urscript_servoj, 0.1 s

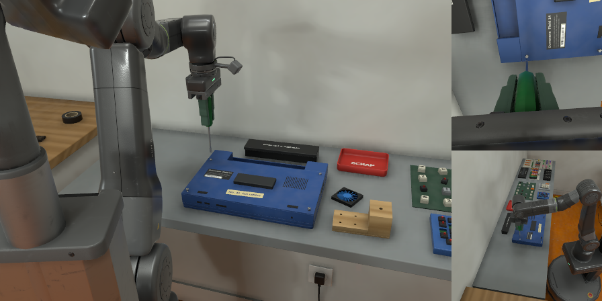R joints 6 25 74 0 81 103, 535 -117 989, 0 0 -100, -94 33 0, 24. Torso joints 326. Base. Camera -486 -192 1438, 88 3 -47, 0 -100 -5
servoj([0.1057, 0.4342, 1.2911, -0.0040, 1.4173, 1.8035])
rq_move(200)
set_torso([0.326])
set_base([0.000, 0.000, 0.0000])

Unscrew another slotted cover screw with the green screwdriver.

servoj([0.1041, 0.4382, 1.3119, -0.0040, 1.3927, 1.8049])
rq_move(255)
set_base([0.000, 0.000, -0.0001])
